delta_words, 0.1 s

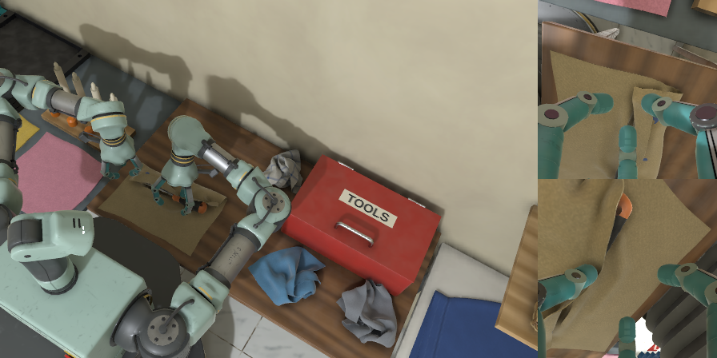R -139 1168 620, -13 94 -31, -37 -34 -86, 64, tips 0 -40 147, 34 20 147, -35 20 147. L -292 1151 704, 0 100 0, -26 0 97, 31, tips 0 24 146, 20 -12 147, -20 -11 147. Base. Camera 1232, 9 85 52, 99 -10 0

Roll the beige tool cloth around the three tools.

R left 4 down 2 near 7 tipaway 0 close 1t500500500i500500500m500500500 L right 0 close 1t500500500i500499500m500500500 B500500500
